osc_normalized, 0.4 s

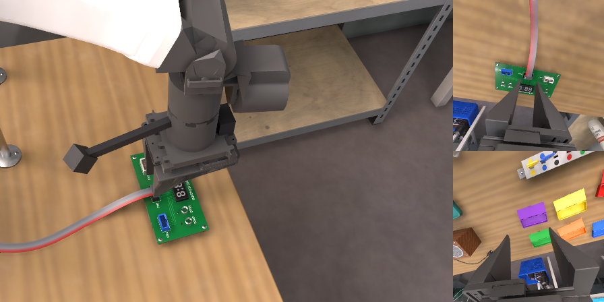R 396 -297 127, 3 1 -100, 1 100 1, 75. L 422 263 48, 0 0 -100, -12 99 0, 29. Camera 370 -71 632, 22 52 -83, 97 -22 12

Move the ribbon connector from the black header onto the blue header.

[0.000, 0.000, 0.000, 0.000, 0.000, 0.000, -1.00, 0.006, -0.009, -0.086, 0.003, 0.009, 0.008, 0.22]
